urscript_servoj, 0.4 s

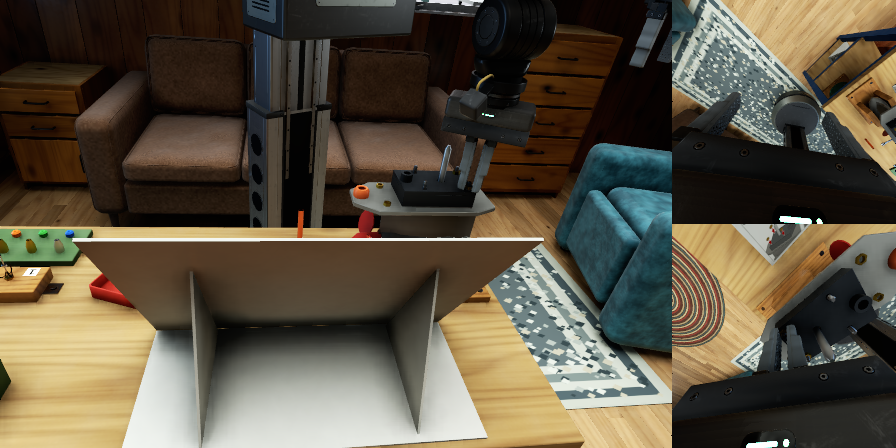R joints 101 12 -113 82 -71 13 39, 577 -128 211, 0 0 -100, -86 -51 0, 9. L joints 123 22 -129 78 -72 35 141, 608 281 369, 0 0 -100, 0 -100 0, 110. Torso joints 814. Base. Camera 899 -651 484, -64 55 -54, 60 79 8
servoj([1.7575, 0.2172, -1.9698, 1.4392, -1.2342, 0.2289, 0.6856]) # right
rq_move(233) # right
servoj([2.1457, 0.3874, -2.2556, 1.3596, -1.2514, 0.6071, 2.4567]) # left
rq_move(0) # left
set_torso([0.814])
set_base([0.000, 0.000, 0.0000])

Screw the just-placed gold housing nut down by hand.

servoj([1.7476, 0.2206, -1.9515, 1.4346, -1.2520, 0.2197, 1.6667]) # right
rq_move(254) # right
servoj([2.1449, 0.3866, -2.2556, 1.3591, -1.2512, 0.6069, 2.4570]) # left
set_base([0.000, 0.000, 0.0001])
